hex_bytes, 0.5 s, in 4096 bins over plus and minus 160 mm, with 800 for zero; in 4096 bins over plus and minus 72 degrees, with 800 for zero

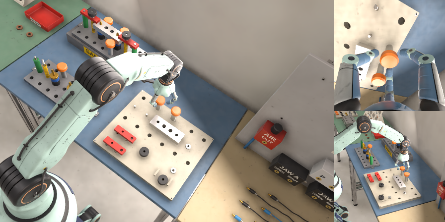R 143 1074 675, 0 100 0, 67 0 74, 55, tips 0 -35 146, 31 17 147, -31 18 146. Base. Camera 1149, 14 86 50, 99 -16 0

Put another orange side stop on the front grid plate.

80180380D800800800AE98008328007BF7E780083B7E5801800800800
